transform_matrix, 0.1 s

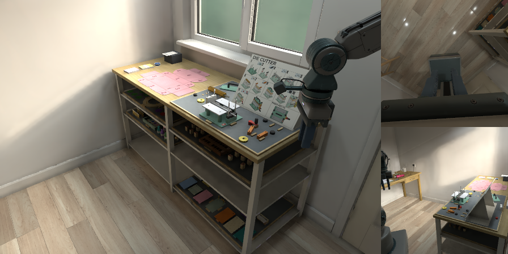R 480 -18 329, 1 0 -100, 0 -100 0, 24. Base. Camera 707 608 738, 11 -85 -52, -99 -11 -2
matrix: 1.000 0.004 0.006 0.480 0.004 -1.000 -0.003 -0.018 0.006 0.003 -1.000 0.329; gripper: 0.024
base: 0.000 0.000 0.000

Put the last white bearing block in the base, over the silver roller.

matrix: 1.000 0.004 0.005 0.481 0.004 -1.000 -0.003 -0.018 0.005 0.003 -1.000 0.329
base: -0.032 0.000 0.006
